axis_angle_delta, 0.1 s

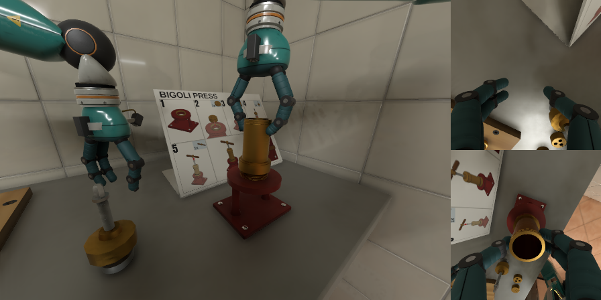R 485 -60 189, -2 2 -100, -55 -83 0, 41, tips 0 -29 145, 12 29 147, -12 30 147. L 474 219 76, 1 0 -100, -32 -95 -1, 57, tips 0 38 146, 12 -36 147, -12 -36 147. Base. Head 0 17. Camera 196 0 228, 96 0 -30, 0 -100 0

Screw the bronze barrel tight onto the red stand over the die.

right position: 0.0 0.0 -0.5; rotation: -0.41 -0.41 0.81 0.1; gripper: 2.7; thumb: 0.0 3.2 -1.4; index: 0.0 -2.6 -0.9; middle: 0.0 -2.7 -0.9
left position: 0.0 0.0 0.0; gripper: 5.8; thumb: 0.0 0.0 0.0; index: 0.0 0.0 0.0; middle: 0.0 0.0 0.0
base: 0.0 0.0 0.0
head: 0.1 0.0
